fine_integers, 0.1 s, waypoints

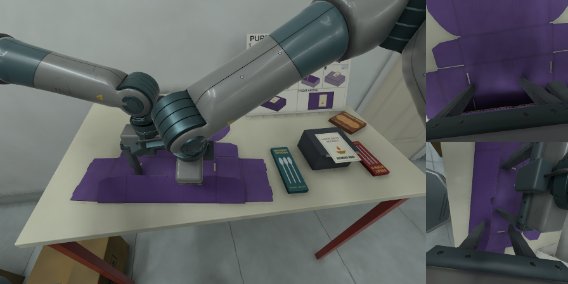R 435 111 67, 39 6 -92, 91 15 40, 65. L 444 221 15, 0 0 -100, 17 -99 0, 128. Base. Head 10 45. Camera 133 15 476, 70 12 -70, 17 -99 0
43540,11084,6654,18363,21716,4476,6490,44409,22077,1480,-31297,-2694,-68,12800,0,0,0,1709,7791

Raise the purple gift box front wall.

39139,10325,6043,18321,21627,4607,6391,44212,22044,480,-31351,-2577,31,12800,-17,67,1,1892,7829
